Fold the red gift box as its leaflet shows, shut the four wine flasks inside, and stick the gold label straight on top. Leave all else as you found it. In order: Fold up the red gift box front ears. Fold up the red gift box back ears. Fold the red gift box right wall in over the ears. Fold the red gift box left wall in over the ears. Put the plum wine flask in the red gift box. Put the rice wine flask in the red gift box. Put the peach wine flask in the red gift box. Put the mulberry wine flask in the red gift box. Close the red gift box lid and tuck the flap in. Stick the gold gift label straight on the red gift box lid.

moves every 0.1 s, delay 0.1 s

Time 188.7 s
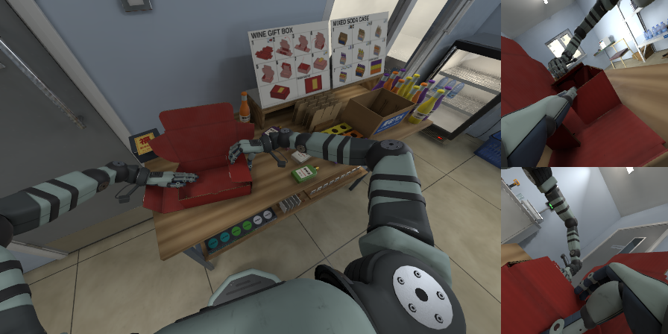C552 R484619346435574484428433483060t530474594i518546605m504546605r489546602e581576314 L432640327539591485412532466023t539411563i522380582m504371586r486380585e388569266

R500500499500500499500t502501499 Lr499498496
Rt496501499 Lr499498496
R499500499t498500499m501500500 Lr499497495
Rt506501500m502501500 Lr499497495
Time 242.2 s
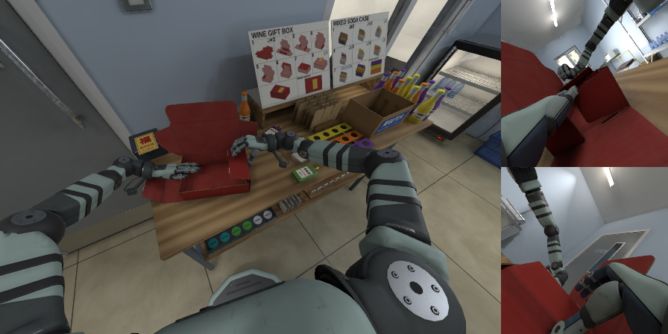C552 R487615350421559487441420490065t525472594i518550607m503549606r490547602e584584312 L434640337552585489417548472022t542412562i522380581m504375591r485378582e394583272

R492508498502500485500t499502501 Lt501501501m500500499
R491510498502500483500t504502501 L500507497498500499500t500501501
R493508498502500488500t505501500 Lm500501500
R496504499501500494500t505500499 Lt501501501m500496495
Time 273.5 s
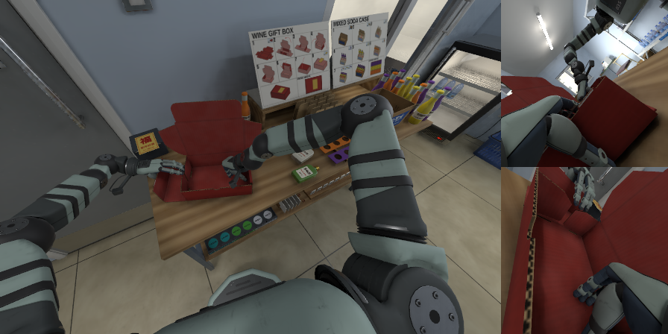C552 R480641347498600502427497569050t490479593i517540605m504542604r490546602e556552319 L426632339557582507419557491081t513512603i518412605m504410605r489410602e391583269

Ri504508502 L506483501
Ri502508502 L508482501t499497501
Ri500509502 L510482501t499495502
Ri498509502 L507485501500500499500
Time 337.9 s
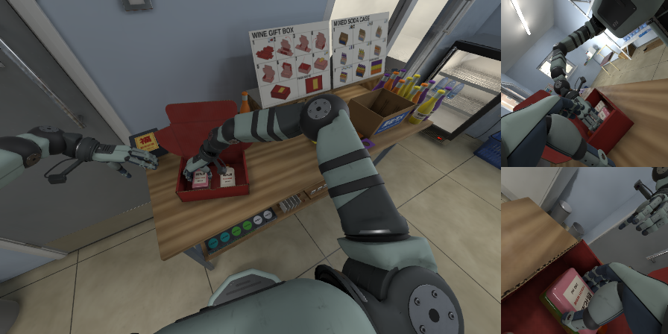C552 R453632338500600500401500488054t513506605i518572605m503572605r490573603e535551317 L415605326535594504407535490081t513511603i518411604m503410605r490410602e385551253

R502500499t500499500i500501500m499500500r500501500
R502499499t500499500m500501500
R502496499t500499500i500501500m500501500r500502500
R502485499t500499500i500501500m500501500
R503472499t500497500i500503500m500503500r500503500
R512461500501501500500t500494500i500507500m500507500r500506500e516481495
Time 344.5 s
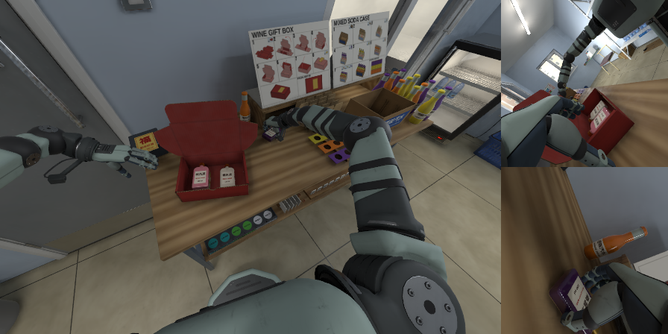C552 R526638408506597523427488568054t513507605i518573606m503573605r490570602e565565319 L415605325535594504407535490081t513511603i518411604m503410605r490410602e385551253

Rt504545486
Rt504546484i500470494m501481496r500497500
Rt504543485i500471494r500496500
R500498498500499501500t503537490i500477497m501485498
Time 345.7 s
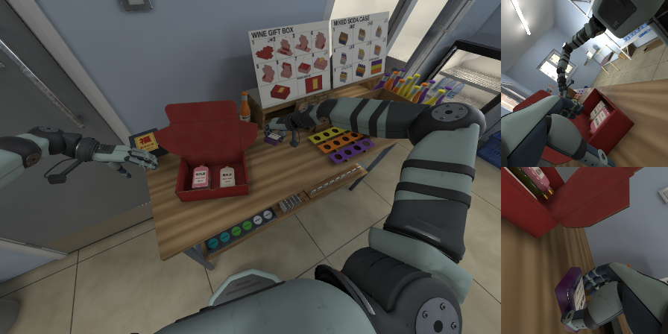C552 R525621379500597525414488549053t513507605i518573606m503570606r490565602e585550307 L415605325535594504407535490081t513511603i518411604m503410605r490410602e384551253

R495483436499486499500t504546484i499472494m500487496r500497500e528496474
R487485441500484499500t504544486i499473495m500487497r500499500e518497481
R470488450500482500500t503539488i499475496r500496499
R455492460499480500500t502531493i499480498m501488498r500499500
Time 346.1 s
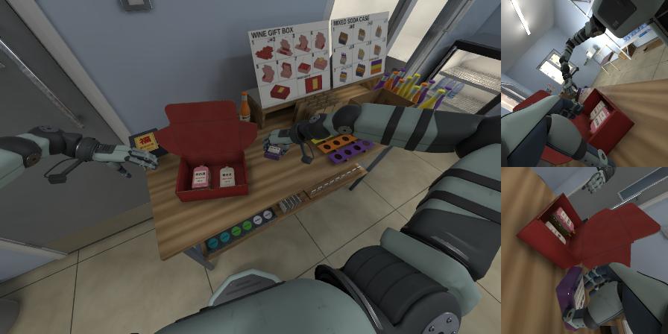C552 R520615354495597524405488530051t513509605i518573605m503571605r490563602e598548295 L415605326534594504407535490081t513511603i518411604m503410605r490410602e384551254

R443495471499480499500t501522496i499484499m501491498r500501500
R437498479500481499500t500515498i500488500m500493499r500503501
R435499484500482500500t500511499i500490500m500494499
R437502487500483501500t499509499i500492500m500495499e448500528
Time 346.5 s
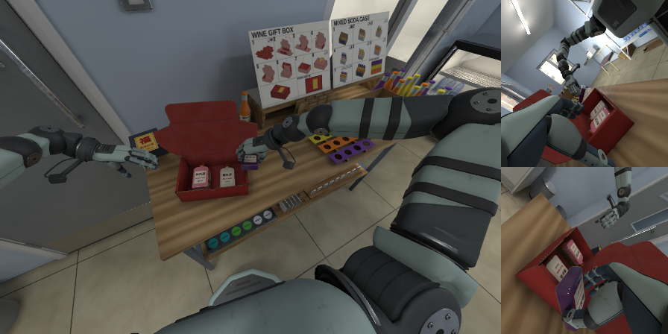C552 R496613343490597522401489503052t513508605i518574605m503570605r490563602e586541302 L415605326535594504407535490081t513511603i518411604m503410605r490410602e385551253

R452517491500487501500t499508500i499494500m500497500e456510525
R469533495500492501500t500513499i499490499m500496499r500499500e466519522
R487538499500496501500t501523497i499485499m500493499
R497534500t503535492i500478497m500489498r500498499
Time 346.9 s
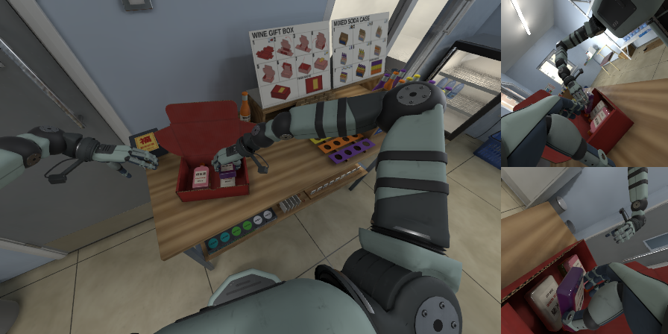C552 R479621340486597519401489487052t512507605i517573605m503570605r490564602e568543312 L415605326535594504407535490081t513511603i518411604m503410605r490410602e385551253

R502524499t503538490i500477496r500499500
R502514499t503536491i499478497m501489498
R501506500t503533492i499479497r500501500
R502506499t502523496i499488499m501489498r500502500
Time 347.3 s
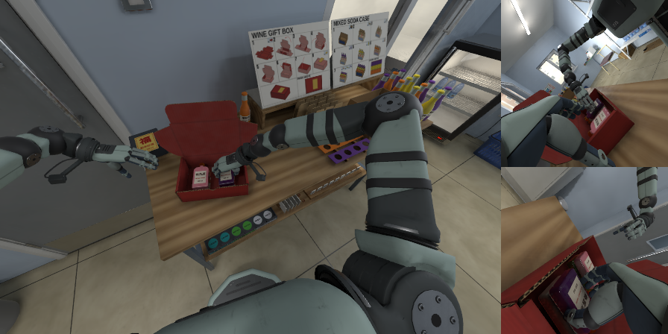C552 R477631340484597520402487485048t512510604i518569605m503572606r490562602e565549315 L415605326534594504407535490081t513511603i518411604m503410605r490410602e385551253

Rt502515498i500491500m501491498
Rt502511499i500494500m501492498r500501500
Rt501507500i500496500m500495499r500499500
Rt500503500i500499500m500498500r500499500
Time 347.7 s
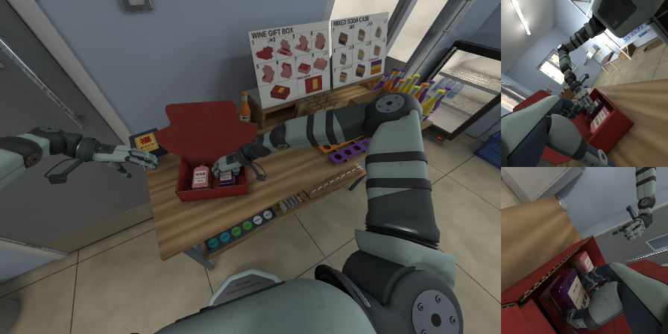C552 R477631340484597520402486485049t513509605i517570605m503571606r490564602e565550316 L415605326535594504407535490081t513511603i518411604m503410605r490410602e385551254

R502504500t500501500i500501500m500501500r500500499
R502503500t500501500m500502500r500501500
R502502500t500501500i500501500m500502500r500502500
R501501499t500499500i500502500m500502500r500502500
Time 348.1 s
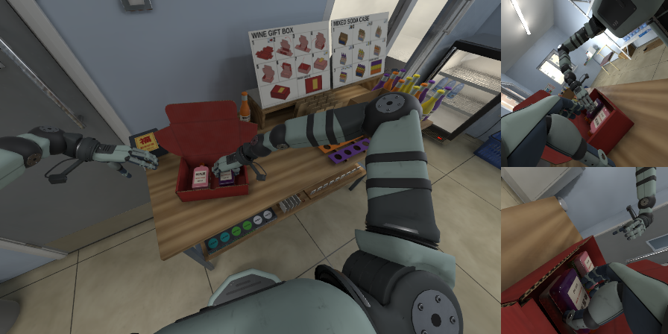C552 R477631340484597519402487485051t512508605i517571605m503572606r490564602e565550316 L415605326535594504407535490081t513511603i518411604m503410605r490410602e385551254

R501498499t500497499i500504500m500504500r500504500
R501486499t500492500i500508501m500506500r500509500
R503473499t500491499i501513500m500509499r500514500
R514460498498500501500t500492500m500508499r500513500
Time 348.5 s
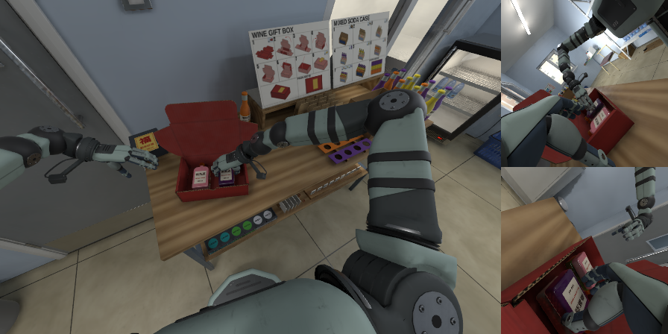C552 R478627340485597519402488486062t512503604i517577605m503578606r490570602e566548314 L415605325535594504407535490081t513511603i518411604m503410605r490410602e385551253

R529457497495500503500i500503500m500504500
R549464498492499507500t500498500i500498500m500501500e552501478
R563475498490499509500m500498500e561515474
R568482498488499509500t500501500m500497500
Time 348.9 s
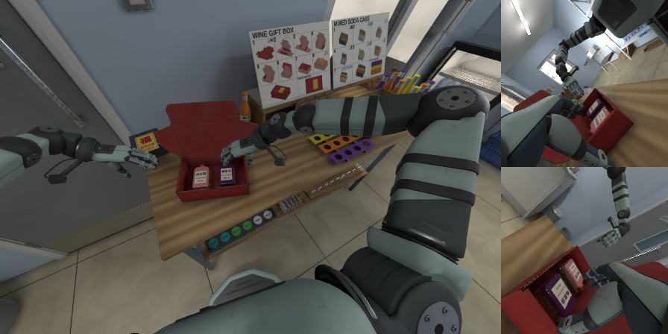C552 R492612339478597511403480486073t512497604i518581605m503583605r490581602e580543307 L415605326535594504407535490081t513511603i518411604m503410605r490410602e385551253

R563484498489499509500m500498500
R547488498491499507500
R530492498494499504500
R514496499
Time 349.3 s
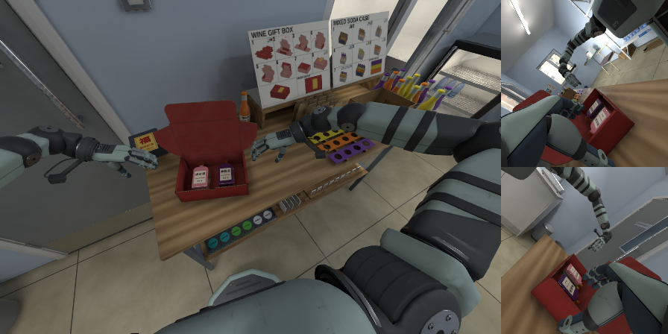C552 R513605338466594498406466489070t512498604i518581605m503581605r490581602e599551295 L415605326534594504407535490081t513511603i518411604m503410605r490410602e384551253

hold
hold
hold
B500501499
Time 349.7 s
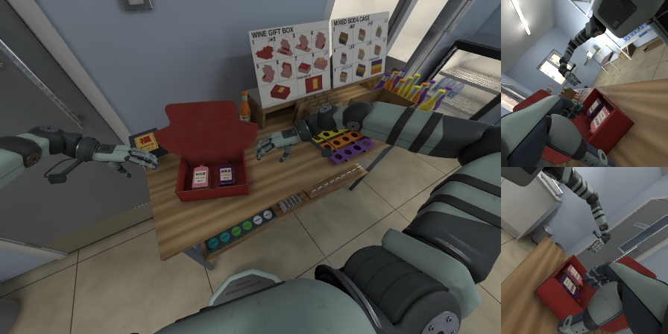C552 R516605338466594496407466489070t512498604i518581605m503581605r490581602e602552293 L415605326535594504407535490081t513511603i518411604m503410605r490410602e385551253

B500509489
B501524471
B502537455
B503542449
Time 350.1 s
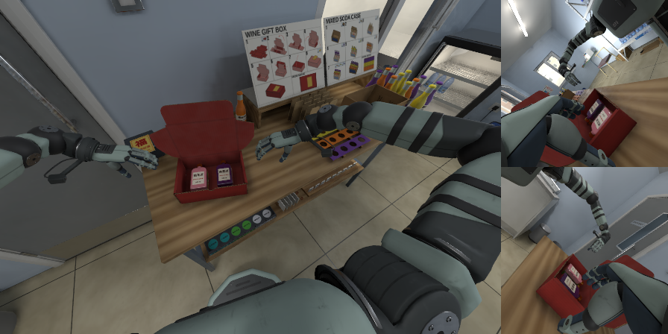C552 R515605338466594496407465489070t512498604i518581605m503581605r490581602e600551295 L414604325534594504407534490081t513511603i518411604m503410605r490410602e384551251

B502538456
B501525471
hold
hold
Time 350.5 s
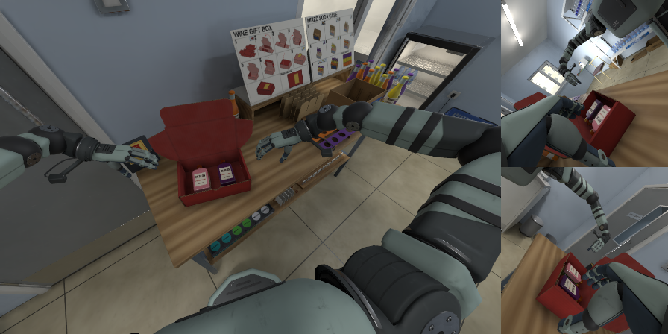C552 R517605338467594496406467489070t512498604i518581605m503581605r490581602e604552294 L416605326535594504407535490081t513511603i518411604m503410605r490410602e387551254

hold
hold
hold
hold
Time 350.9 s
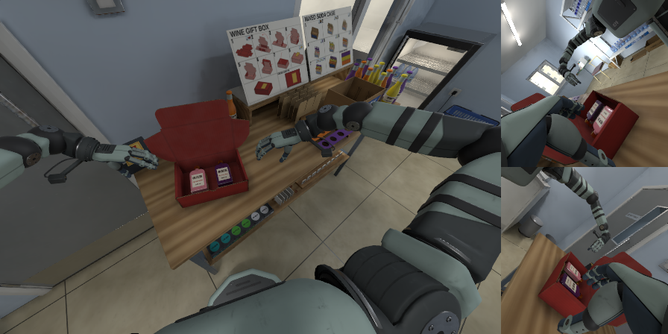C552 R516605338466594496407466489070t512498604i518581605m503581605r490581602e601551293 L415605326534594504407534490081t513511603i518411604m503410605r490410602e384551253

hold
hold
R500495503499500502500 L502495501499499498500t500498500i500501500m500501500r500502500
R497489508497499504500 L501489503498497495500t500495501i500505501m500505500r500505500
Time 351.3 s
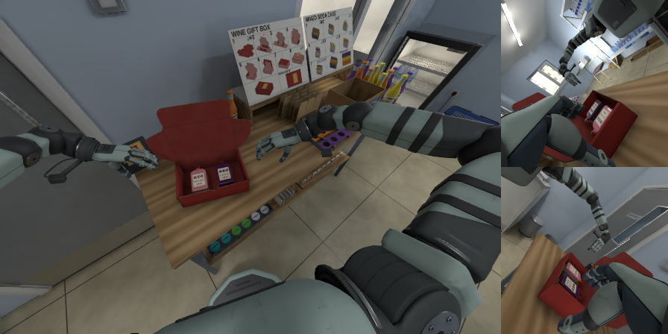C552 R516605338466594496407466489070t512498604i518581605m503581605r490581602e602551293 L415605326535594504407535490081t513511603i518411604m503410605r490410602e384551253

R492481515493499507500 L500481506497495491500t500495501i500505501r500505500
R489474522490499509500 L500475509495493488500t500493501i500506501m500505500r500505500
R487468527488498511500 L501470511494491486500i500504500m500505500r500505500
R487466529488498513500 L502468512494491485500t500487502i500506501m500503500
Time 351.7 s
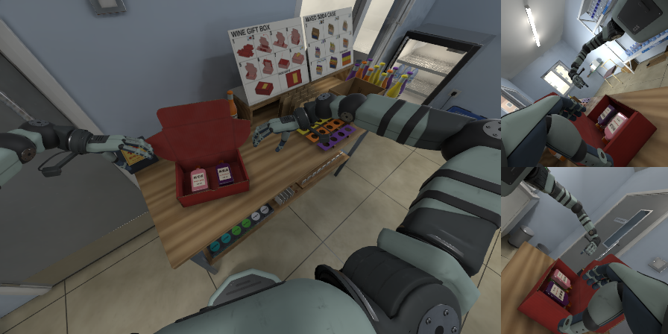C552 R513597344458590488410457492070t512498604i518581605m503581605r490581602e598552298 L415598329545589502412544482077t513505604i518417605m503415605r490415602e383555254

R487466529487499513500 L502467511494491484500t500499500i500500499m500501500r500501500
R487467529487499513500 L502468511494491484500i500499500m500501500r500501500
R485471527487500513500 L503471513494491484500i500499500
R485477525487501513500 L504476516494492484500
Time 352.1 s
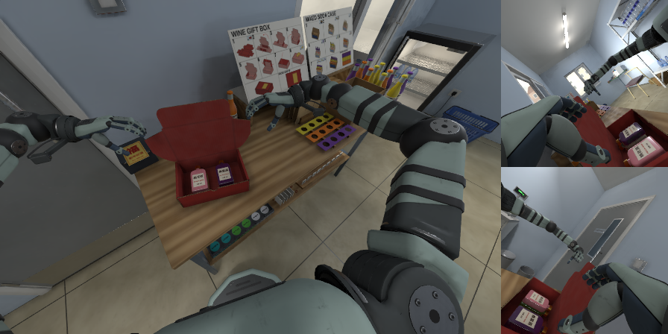C552 R506581358441575469421439500070t512498604i518581605m503581605r490581602e588559308 L417582335565576502429561464069t513500605i518419605m503418605r490419602e382561254

R484485522487502512500 L505483518494492483500
R484491519487504511500 L506489520494493483500
R484495516487505510500 L506495521494494483500
R485498513488505510500 L506498519494495485500
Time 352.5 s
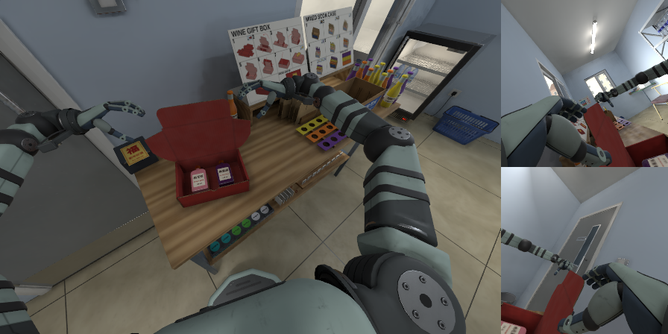C552 R500576366431560460431429514070t512498604i518581605m503581605r490581602e578569315 L419576342579561503447571453070t513502605i518420606m503419605r490419602e383569258

R489500509491504507500 L505500515496496488500
R493500505494502505500 L503500509498497492500
L502500503
hold
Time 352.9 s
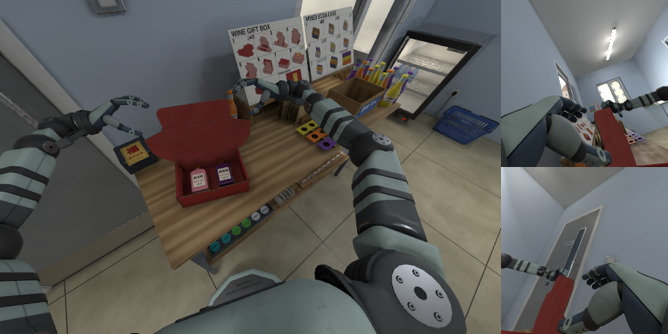C552 R495575371423546457440425527070t512498604i518581605m503581605r490581602e573576317 L421575349588546504463575445070t513502605i518420606m503419605r490419602e386576263

L501499498500500500500
hold
R498500499 L503500499
R488506497499501501500 L511506502500499498500
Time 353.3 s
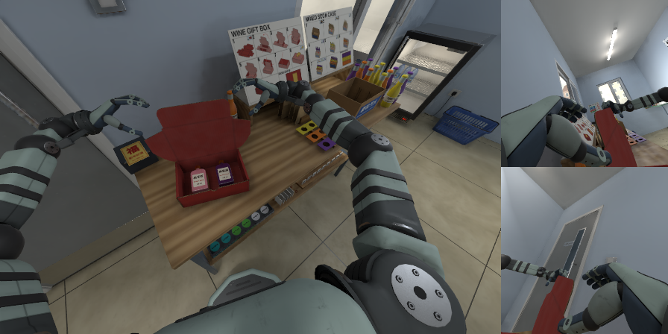C552 R494575371422545456441424527070t512498604i518581605m503581605r490581602e572577318 L421575349589546504464575445070t513502605i518420606m503419605r490419602e386577263

R476513494499502503500 L521512506502499497500
R470517490503501505500 L528516507505499498500
R471515488508500505500 L530514505509500500500
R482508484519498505500 L524508497518502506500
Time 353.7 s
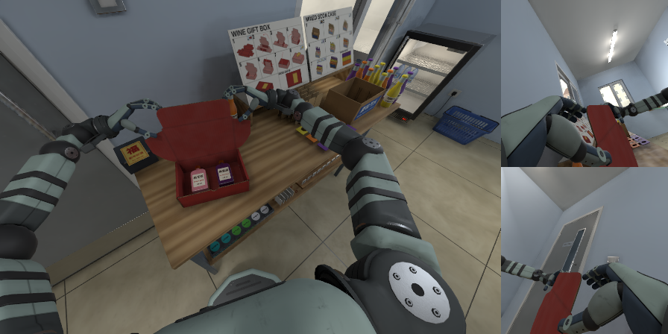C552 R484580369420543459445421526070t512498604i518581605m503581605r490581602e570580318 L430580352590543508467579448070t513502605i518420606m503419605r490419602e387581264

R492500479530496504500 L517501487528504513500
R500498475541494502500 L514498479535506521500
R502500472546492499500 L515500475538508527500
R501503477541492494500 L513502480531509527500t499500500
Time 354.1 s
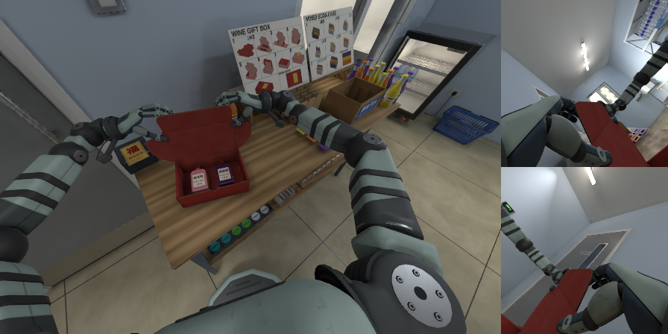C552 R481582361420555476447417484071t515497604i517581605m503581605r490581602e570577318 L437582347580555522447583486070t514502605i516420606m503419605r490419602e386579263

R498504484533492490500 L511504488522508527500i502500500
R494506489530493483500t495501501 L512506494515507531500t496500500
R492508490530494477500t494502501e484442490 L512508496512506535500t495499500e516444502
R493509492528496474500t493502500 L510509496509504537500t494499500i503501500e522444502
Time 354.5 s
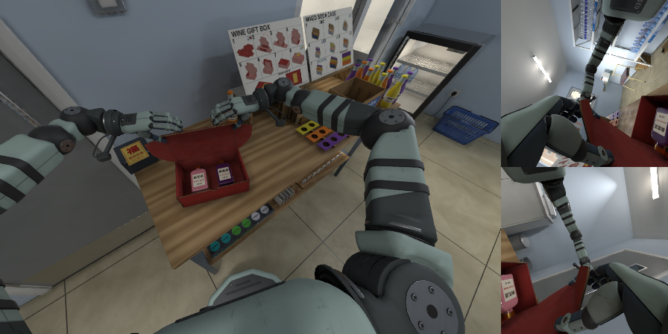C552 R480585355434575500439445443071t517497605i517581605m503581605r490581602e571559317 L441585343556575535417554516071t516503605i516418605m503419605r490419602e386561260

R495510493525499473500t492502500i502499501 L509510497506501536500
R495510496521502472500t492501499 L507510500503499535500t495500500i503501500
R496509498517504472500t493499499i502498501 L505509501499496533500t496500499i502501500
R500503502512506473500 L499502501495493529500
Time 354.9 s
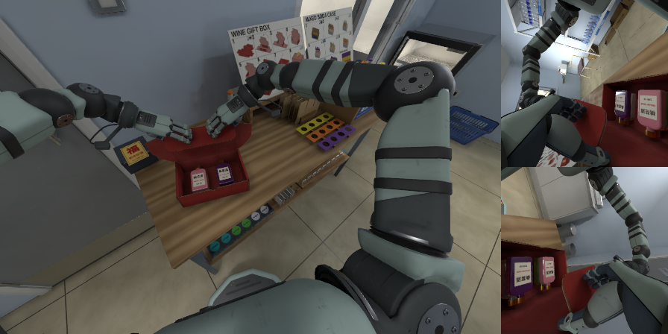C552 R479589354466590526427492432070t513499605i518581606m503581605r490581602e561535310 L443589343514590540402507520070t512501605i519419605m503419605r490419602e396539261

R505497505508507474500i500499500 L493496501493493525500t498500499i499500500
R513495509505499478500 L485493501493502520500m501501500
R518496513503488483500t503500500i499501499m501497500 L479494501493513514500t502500500i498500500m501502500
R518500515497479495500t504500500 L478498502495520503500t503500501i499500500m500501500
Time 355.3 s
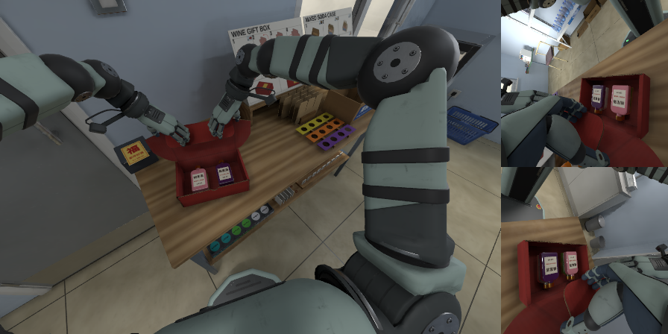C552 R483588358497593537429524433071t508498604i518580606m503583605r490581602e545524302 L437588343483593533405476519070t510502604i518419605m503419605r490419602e413526264

R516504514492477506500t504500501m501496501 L481503503497523491500
R513509511487482516500t502500500 L486508502498518479500
R509512506484490522500 L491511501498510473500
R506512500483505519500t501500500 L496511497497495475500
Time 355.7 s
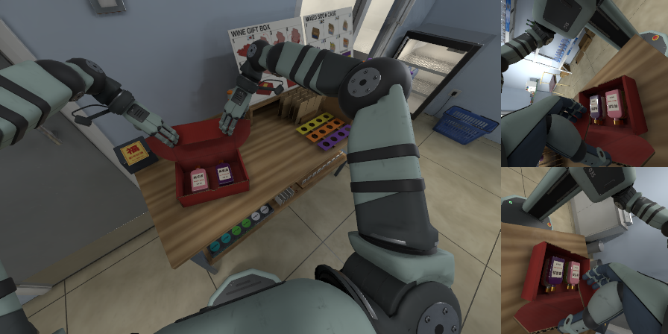C552 R488590362477595522449507414071t511498604i518581605m503581605r490581602e546534310 L431590344509595530411493546070t512502605i518419605m503420605r490419602e412533270

R503512494483517512500m501498500 L502511493493483481500
R498512490484525505500t510505502 L507509493490475487500t505495501
R495512489485528501500t517507503m500501499 L511503496490472493500
R491511488487527499500t523509504 L514500498492473497500
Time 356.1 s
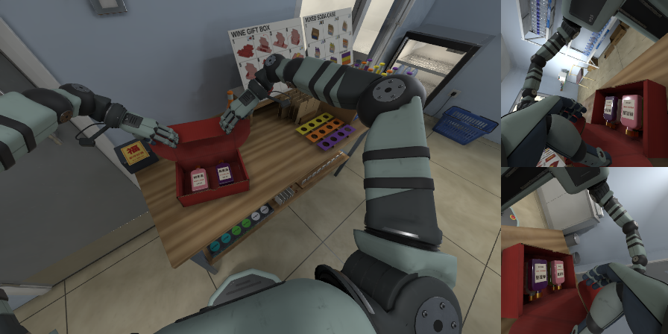C552 R488591360467593513430485431073t502494602i518581605m504578606r490581602e558541314 L432593343524593526404519521070t513502605i518419605m503419605r490419602e398543267

R489501490492524501500t507503501m499502500e519498495 L516499498495476498500t500501500e484504484
R488498488496520501500t499500500 L517497497498480499500
R486498488498516500500t496498500 L517497498499485499500
R484499491499508498500m499501501 L517499501499493501500
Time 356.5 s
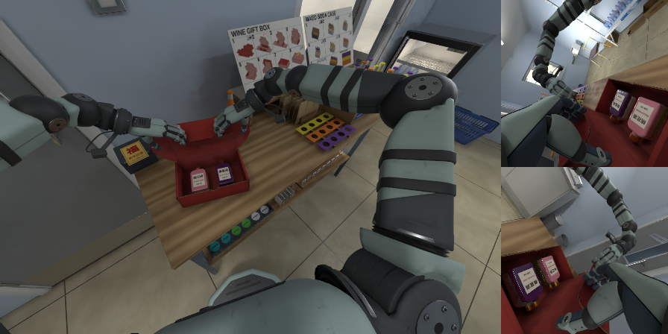C552 R483593355471595514411478459069t515499605i518581605m504580605r490581602e567539310 L438593341517595527403521488070t513502605i518419605m503420605r490419602e391544259

R484501494500500497500 L516501503498499502500
R490502498 L511501503499502502500
R497502499500499499500
hold
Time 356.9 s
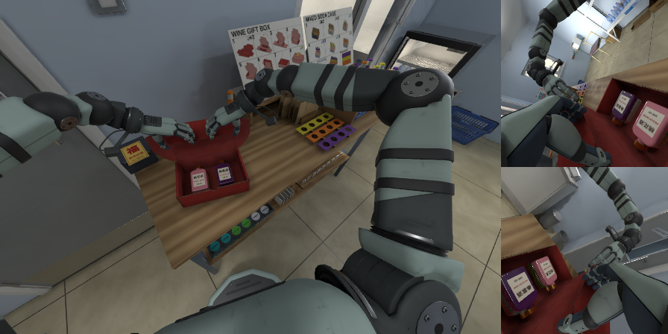C552 R478593353474595514410481461071t513498605i518581605m503581606r490581602e564538310 L444593342515596525403519485070t513502605i518419605m503420605r490419602e393543261

L500499498500500500500
R500500499
hold
R500499500501499499500 L500499500500501501500
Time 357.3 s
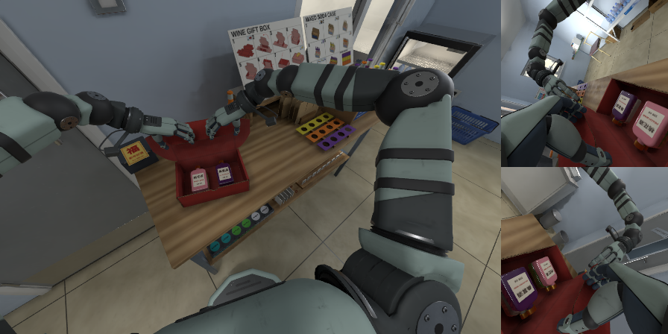C552 R478593353474595514410481461071t513498605i518581605m503581606r490581602e564538310 L444593342515596525403519485070t513502605i518419605m503420605r490419602e393543261

R502493503506493495500 L497493501503507508500
R504486508512486490500m500499500 L493485504506514515500
R505482514514482489500 L489481508506518517500
R506484519511481489500 L485483512503519515500
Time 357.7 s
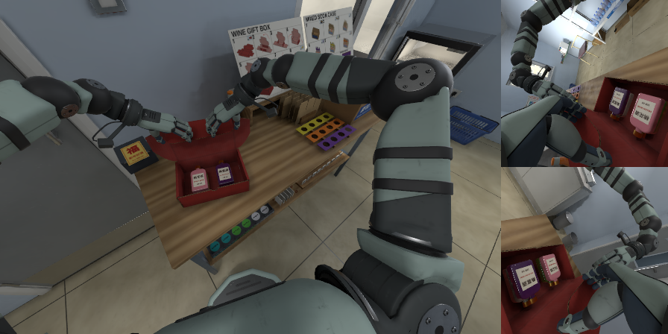C552 R479589356480596521415494448071t513498605i518581605m503583606r490581602e559534309 L441589344505595529400506499070t513502605i518419605m503419605r490419602e398538262

R509489522505480490500 L481489513498520511500
R512495521499481491500 L479494512494520507500
R512500516495483496500i500499501 L482499507494517501500
R510503510494485502500m500498500 L488502503496515495500
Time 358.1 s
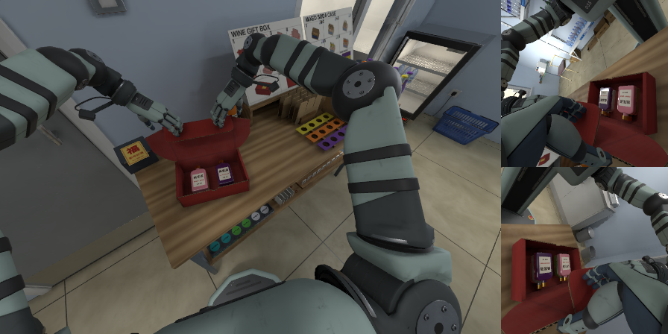C552 R483585364485596522431506428071t513498605i518581605m503581605r490581602e544535311 L434585349500596527403493525071t513502605i518419605m503419605r490419602e414535273

R509504507494487506500 L490503500497513491500
R508505505493488508500i500499500 L491504499498512489500
R507508502491492510500 L492507499498508484500
R505508499492497508500i500498500e477540506 L494510497498504480500
